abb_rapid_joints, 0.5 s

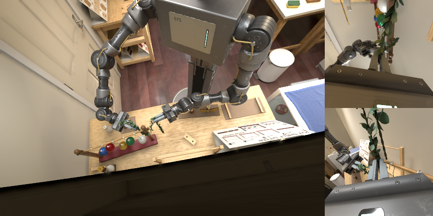R joints 66 27 -104 55 11 68 -109, 603 -91 288, -14 99 -8, 99 14 -3, 7. L joints 7 12 -55 100 22 -7 -9, 506 -35 243, 84 -55 4, 51 80 32, 7. Torso joints 921. Base. Camera 655 253 1104, -25 -30 -92, -51 85 -14
T_ROB_R: MoveAbsJ [66.3,27.4,-103.8,54.7,10.9,67.8,-109.3], vmax, fine, tool0;
T_ROB_R: g_MoveTo 6.9;
T_ROB_L: MoveAbsJ [6.8,11.8,-55.2,100.4,22.0,-6.7,-8.9], vmax, fine, tool0;
T_ROB_L: g_MoveTo 6.9;
Set_torso [921.2];
Set_base [0.0,0.0,0.0];

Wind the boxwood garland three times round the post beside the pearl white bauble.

T_ROB_R: MoveAbsJ [66.3,27.5,-103.9,55.1,10.9,67.6,-109.3], vmax, fine, tool0;
T_ROB_R: g_MoveTo 4.3;
T_ROB_L: MoveAbsJ [13.6,6.0,-54.6,83.6,14.4,11.2,4.7], vmax, fine, tool0;
T_ROB_L: g_MoveTo 5.8;
